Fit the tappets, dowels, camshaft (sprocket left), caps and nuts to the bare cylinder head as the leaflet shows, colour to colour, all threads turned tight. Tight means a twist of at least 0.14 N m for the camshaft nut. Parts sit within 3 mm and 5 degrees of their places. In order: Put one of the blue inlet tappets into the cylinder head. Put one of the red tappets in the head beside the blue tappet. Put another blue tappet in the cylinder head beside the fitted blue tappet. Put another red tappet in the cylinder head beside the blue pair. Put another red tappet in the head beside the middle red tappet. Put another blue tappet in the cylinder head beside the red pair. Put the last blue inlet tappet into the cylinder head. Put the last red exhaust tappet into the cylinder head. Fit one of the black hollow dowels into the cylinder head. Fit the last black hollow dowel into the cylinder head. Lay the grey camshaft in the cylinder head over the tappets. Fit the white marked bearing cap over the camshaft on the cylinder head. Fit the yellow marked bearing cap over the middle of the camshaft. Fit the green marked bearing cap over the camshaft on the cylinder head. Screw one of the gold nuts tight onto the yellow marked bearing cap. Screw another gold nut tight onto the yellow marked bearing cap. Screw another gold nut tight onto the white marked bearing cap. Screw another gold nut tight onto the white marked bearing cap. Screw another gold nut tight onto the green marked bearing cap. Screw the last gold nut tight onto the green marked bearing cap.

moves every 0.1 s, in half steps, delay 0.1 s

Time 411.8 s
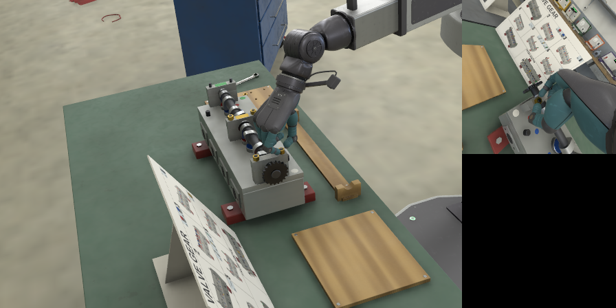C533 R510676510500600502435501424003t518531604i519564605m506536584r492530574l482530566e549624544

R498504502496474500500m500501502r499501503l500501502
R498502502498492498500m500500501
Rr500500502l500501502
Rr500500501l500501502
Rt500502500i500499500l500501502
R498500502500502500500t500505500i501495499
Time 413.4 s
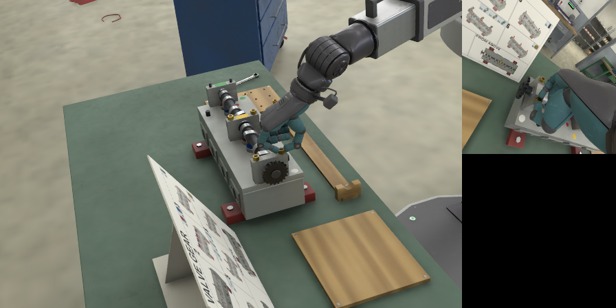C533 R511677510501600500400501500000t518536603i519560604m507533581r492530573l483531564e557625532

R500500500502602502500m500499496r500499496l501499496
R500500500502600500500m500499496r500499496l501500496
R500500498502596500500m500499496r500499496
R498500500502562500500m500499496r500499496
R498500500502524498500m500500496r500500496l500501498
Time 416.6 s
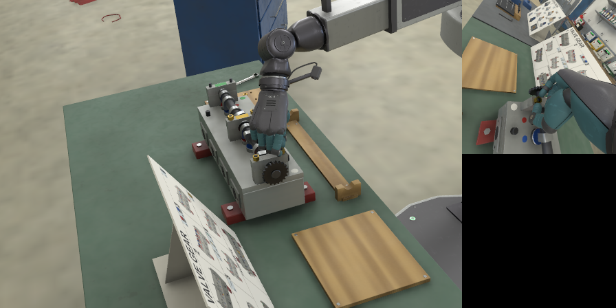C533 R510677510499600500475500403003t518532604i518564605m506536587r491531578l482532570e536625548

R498500502500508500500i501495499
R500500502500516500500t501502498i501496498r500500499
R500500502500536500500t502512492i503487491m500499497r500499496l501499498
R500500504500554500500t503521485i505479483m500498496l501499496
R501500504500562502500t503524483i505478482m500498496r500499496l502499496
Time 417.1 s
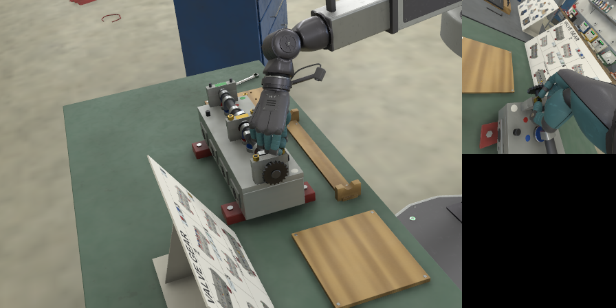C533 R510677510500600501460501408000t518536603i519559604m506536586r491531578l482532570e539625548

R501502504500562502500t503526481i505479484m500498496r500499496l502500496
R502504502500552502500t503526480m500498496r500499496l502500496
R502506500500542500500m500499496r500499496l501499496
R502510498500538500500t503525479m501499496r500499496l500499496
R502512498500542500500m501499496r500499496l500499496
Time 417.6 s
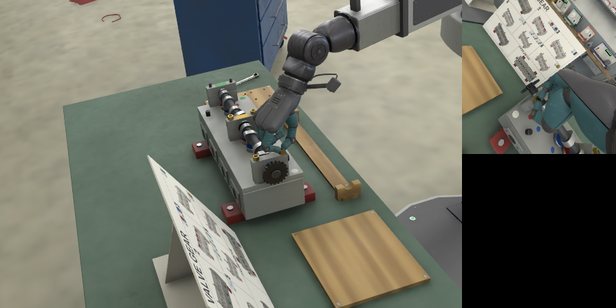C533 R510676510500600500420500440000t518537605i519558603m506533580r492529572l484531562e551625543

R502514498502566500500m500499496r500499496
R502514498502592500500m500499496r500499496l500500498
R502514496502604500500i506478482m500499496r500500496
R500512496502600500500
R500512498502564500500m500500497r500500497l500501499
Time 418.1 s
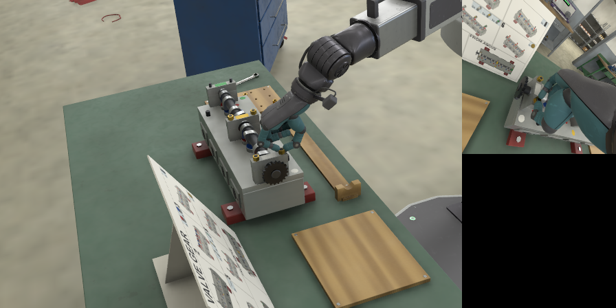C533 R511676510501600500400501506000t517537605i519558603m507531574r492528567l483530558e558625528

R498512500502524500500
hold
Ri506477481m500501498r500501498
Rt506520485i505482486m500501499
R498508500t502508495i501493496r500500499
R498500500t500499500i500501500m500499501r500499501
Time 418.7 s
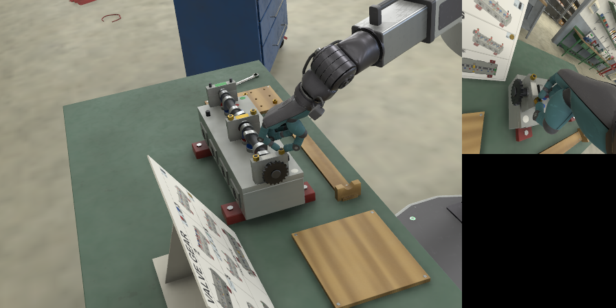C533 R511676510500600500406500533000t514537605i519558603m507532570r492529564l483531556e557625521

R498492502m500499501
R498484502t500499500
R498474502t500498500i499502501
R498470504t501496500i499504501m500501503r500501502l500500502
R496478520500498500500t502493499i499507501m500502506r500501506l500500508
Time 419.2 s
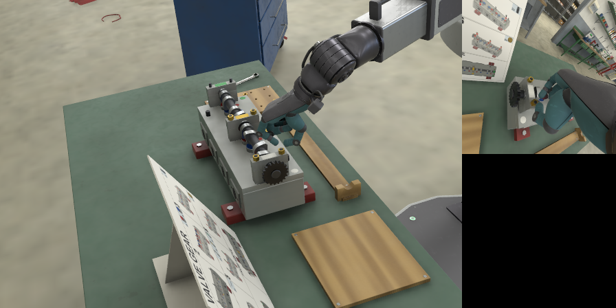C533 R511672510500600500406500534000t514535605i519560604m507531571r492528566l483531557e557622521

R493490539500496500500t503494500i499506501m500501506l500499508
R488496561500492500500m499503510r499502508l500500506
R486500579500490500500t502499500
R485500593500490500500m499502506r499502505l500501503
R483500603500490500500m500501503l499502506
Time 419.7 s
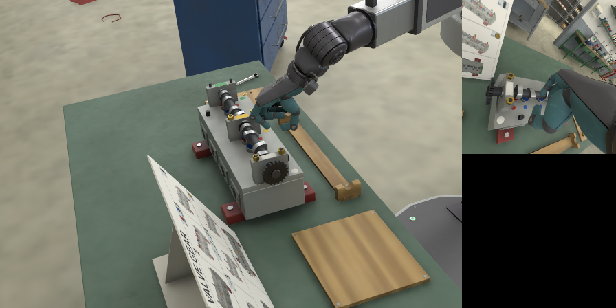C533 R509670525500600500404500527007t517529605i518567605m506535583r491530576l483531565e557619533

R483500607500490500500m500501503
R483500605500490500500m500501503l500501502
R483500603500488500500m500501502l500500502
R483502605500488500500
R485502603500490500500
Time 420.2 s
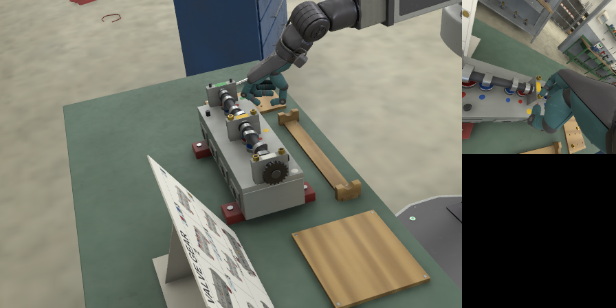C533 R504670554500600500401500516008t517529604i518567605m506536586r491531578l482532570e555619560

R483500603502490500500
R483500603502490500500
R483500603500490500500
R483500603500490500500
R483502605500488500500
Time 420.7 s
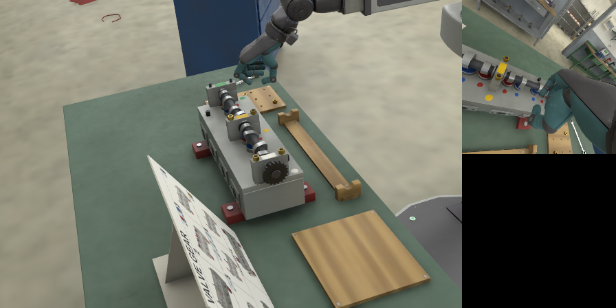C533 R500670582500600500400500506008t517529604i518567605m506536586r491531579l482532570e553619586

R483502603502488500500
R483502603502490500500
R483508603500490500500
R484518599500490500500
R484532597502490500500
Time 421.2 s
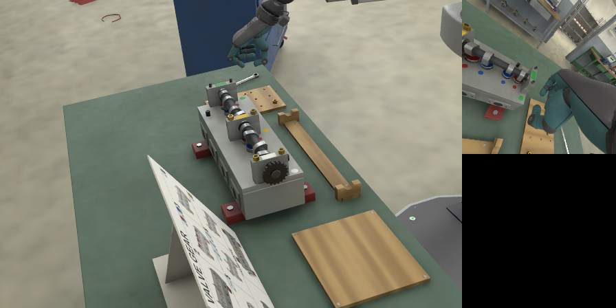C533 R496671611500600499400500495008t517529604i518567605m506536586r491531579l482532570e549620612

R485544591502488500500
R486556585500488500500
R488566579500490500500
R489570575502490500500
R487572573502490500500
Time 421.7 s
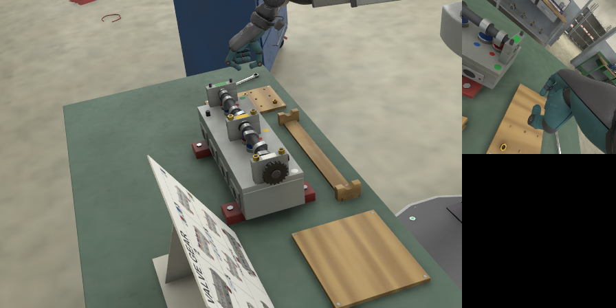C533 R492685635500600499401500484008t517529604i518567605m506536586r491531579l482532570e543631635

R487574571500490500500
R490572567500490500500
R491562555502492500500
R493550543502494500500
R495536528
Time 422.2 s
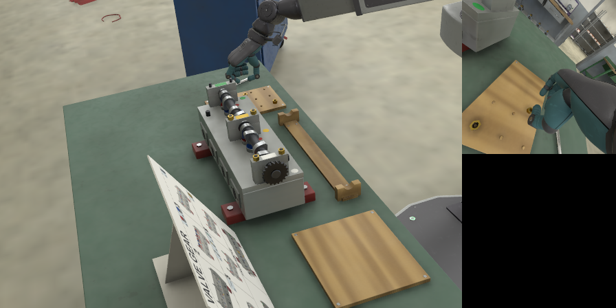C533 R489704653500600500403500475008t517529604i518567605m506536586r491531579l482532570e538647653

R497526512
R498512504
hold
hold
hold
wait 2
